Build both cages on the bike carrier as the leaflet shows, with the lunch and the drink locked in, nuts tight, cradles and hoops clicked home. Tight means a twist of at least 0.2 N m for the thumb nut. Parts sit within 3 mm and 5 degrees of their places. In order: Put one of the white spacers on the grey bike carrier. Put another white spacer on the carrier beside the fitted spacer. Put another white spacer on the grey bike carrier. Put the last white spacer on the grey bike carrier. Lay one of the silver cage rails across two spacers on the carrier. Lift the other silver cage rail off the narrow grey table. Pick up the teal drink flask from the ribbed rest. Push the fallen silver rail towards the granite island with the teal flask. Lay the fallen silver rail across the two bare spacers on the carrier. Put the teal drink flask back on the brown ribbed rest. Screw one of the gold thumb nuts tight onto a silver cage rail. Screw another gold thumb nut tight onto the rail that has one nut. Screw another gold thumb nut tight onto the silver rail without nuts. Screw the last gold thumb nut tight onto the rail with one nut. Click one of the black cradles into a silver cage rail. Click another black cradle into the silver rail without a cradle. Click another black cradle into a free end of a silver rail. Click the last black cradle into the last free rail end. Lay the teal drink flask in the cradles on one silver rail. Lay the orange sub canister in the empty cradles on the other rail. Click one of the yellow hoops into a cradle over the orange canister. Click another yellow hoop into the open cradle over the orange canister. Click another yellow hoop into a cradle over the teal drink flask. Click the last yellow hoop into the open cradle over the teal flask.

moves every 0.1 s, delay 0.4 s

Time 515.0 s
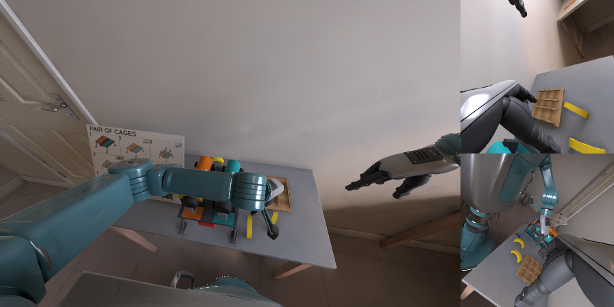C547 R587583299500600500402500519063t515494625i515600626m506544574e633553233 L531621307493599509429501430063t515508624i515403626m506457574e445581301 E508547

L507531496501488501500
L502517498
L500506500500498500500
hold
hold
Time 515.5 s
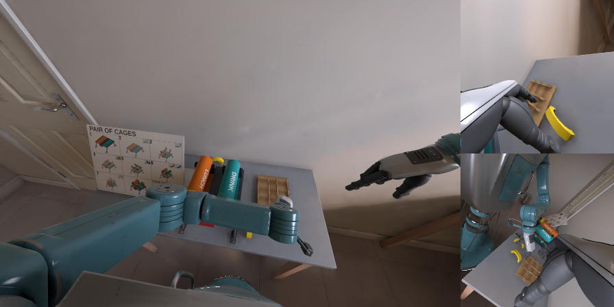C547 R587583299500600500402500519063t515494625i515600626m506544574e633553233 L541642305488599507452500412063t515508624i515403626m506457574e461590289 E508547

L499508501
L499516501
L499521501
L500520501t500497500i500497499
L500516500t500494502i500499500
